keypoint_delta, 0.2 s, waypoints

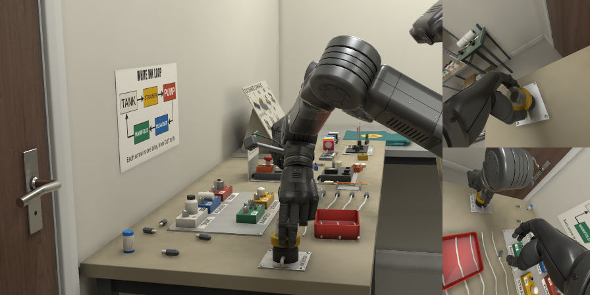R 164 290 1447, 0 100 0, -83 0 -56, 42, tips 15 18 124, 24 75 125, 6 75 125, -10 40 66, -21 39 60. L 123 390 1209, -6 100 1, 10 0 100, 51, tips 16 -13 125, 24 -80 126, 6 -78 125, -10 -43 56, -22 -42 51. Base. Camera 445, 0 17 99, 100 2 0

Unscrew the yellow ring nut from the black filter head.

R499500499498500498505501504t500500500i500500500m500500500r500500500l500500500 L497501497549500504456499512t499506500i500492500m501491500r500501504l500501503 B500500500
